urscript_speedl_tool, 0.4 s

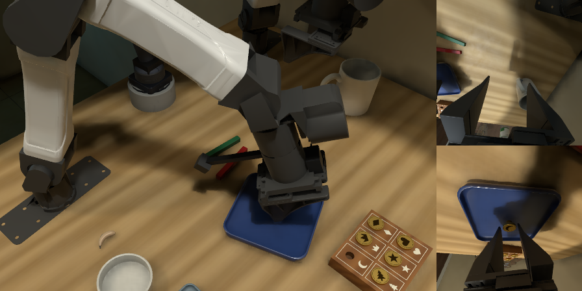R 95 556 392, 36 93 -5, 11 1 99, 33. L 151 428 668, 1 100 4, 63 -4 77, 75. Camera 582, 0 72 69, 100 0 0

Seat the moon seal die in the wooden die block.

speedl(in_tool([0.001, 0.000, 0.001, 0.00, 0.00, 0.00]), a=5) # right
rq_move(182) # right
speedl(in_tool([0.000, 0.000, 0.000, 0.00, 0.00, 0.00]), a=5) # left
rq_move(0) # left
